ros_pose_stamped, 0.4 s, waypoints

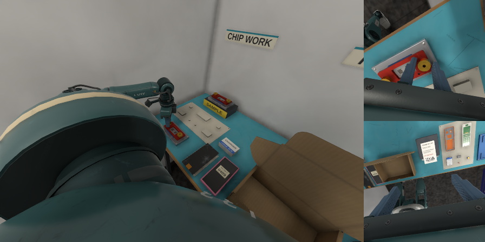R 372 -256 406, 0 0 -100, 0 -100 0, 110. L 311 477 46, -1 1 -100, 66 75 0, 33. Base. Head 52 44. Camera 80 65 501, 45 57 -69, 79 -62 0
right_pose: {position: {x: 0.3716, y: -0.2560, z: 0.4064}, orientation: {x: -1.000, y: 0.001, z: 0.000, w: 0.000}}
right_gripper: {position: 0.1100}
left_pose: {position: {x: 0.3113, y: 0.4771, z: 0.0463}, orientation: {x: -0.354, y: -0.935, z: -0.003, w: 0.006}}
left_gripper: {position: 0.0327}
base: {forward: 0.0000, left: 0.0000, turn_left: 0.000}
head: {pan: 0.906, tilt: 0.761}

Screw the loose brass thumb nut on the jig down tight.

right_pose: {position: {x: 0.3716, y: -0.2560, z: 0.4063}, orientation: {x: -1.000, y: 0.001, z: 0.000, w: 0.000}}
left_pose: {position: {x: 0.3114, y: 0.4774, z: 0.0465}, orientation: {x: 0.088, y: -0.996, z: -0.007, w: 0.008}}
base: {forward: -0.0001, left: -0.0001, turn_left: 0.000}
head: {pan: 0.904, tilt: 0.761}
